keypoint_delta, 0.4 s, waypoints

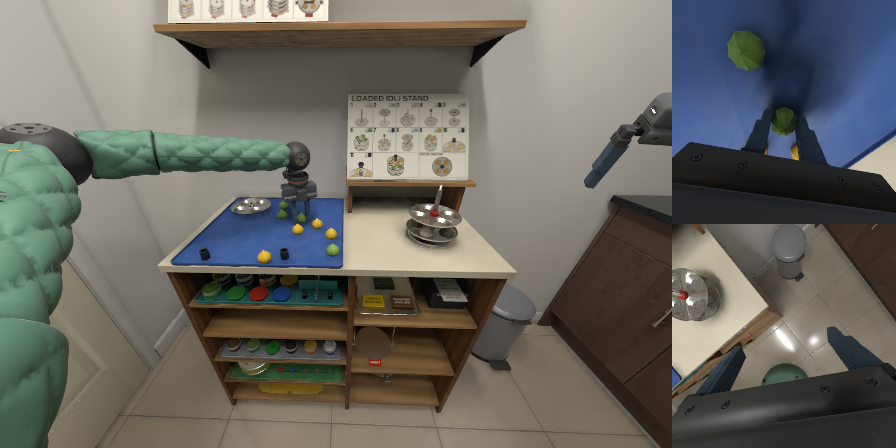R 469 117 322, 16 94 30, 88 0 -48, 110. L -123 368 701, 0 100 0, 92 0 38, 32. Base. Camera 397, 0 49 87, 100 0 0

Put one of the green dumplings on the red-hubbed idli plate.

R500499499500501501500501501 L557449483497500496504501503 B500500500
